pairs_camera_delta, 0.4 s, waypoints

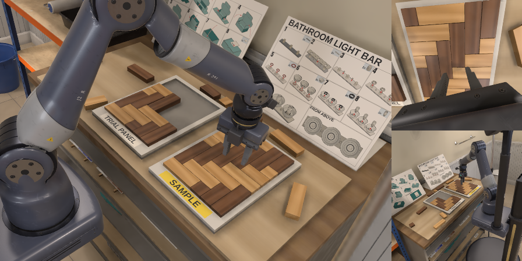R 101 62 962, -10 70 70, 83 45 -34, 43. Base. Camera 741, 8 -76 -65

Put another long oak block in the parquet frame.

position x=+142 y=+69 z=-49 rotation rx=-3.2 ry=-6.9 rz=-8.0 | base forward=+0 left=+0 turn_left=+0.0
